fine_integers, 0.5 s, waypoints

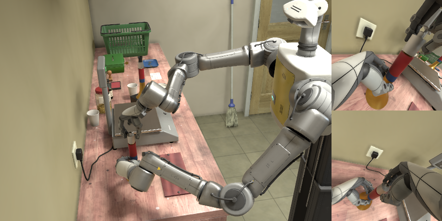R 718 28 223, -1 -3 -100, 92 -39 1, 34, tips 14 25 134, 26 75 136, 7 75 136, -11 46 62. L 725 29 89, -20 -87 -46, -97 23 0, 23, tips 14 -25 134, 25 -64 136, 7 -66 135, -11 -64 131. Base. Camera 526 1116 941, 4 -87 -49, -100 -2 -4
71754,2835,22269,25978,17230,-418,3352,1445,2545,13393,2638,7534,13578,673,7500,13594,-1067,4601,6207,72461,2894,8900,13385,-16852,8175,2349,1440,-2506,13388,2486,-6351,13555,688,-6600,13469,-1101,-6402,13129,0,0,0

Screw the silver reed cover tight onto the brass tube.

71817,2750,22252,16044,26906,-460,3708,1473,2412,13392,2542,7730,13481,671,7754,13548,-1065,4350,7036,72435,2791,8856,13286,-16775,8231,934,838,-5607,12407,2285,-4891,12973,587,-5702,13094,-1065,-6077,12976,2,20,-2
